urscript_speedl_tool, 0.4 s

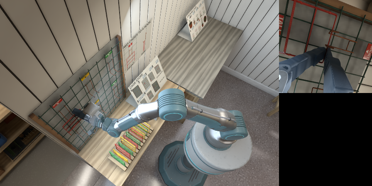R -335 925 410, -93 0 37, 0 -100 0, 2. Base. Camera 1467, 2 87 50, 100 -2 0

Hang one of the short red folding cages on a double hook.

speedl(in_tool([0.000, 0.004, 0.000, 0.00, 0.00, 0.00]), a=5)
rq_move(219)
set_base([0.000, 0.000, 0.000])
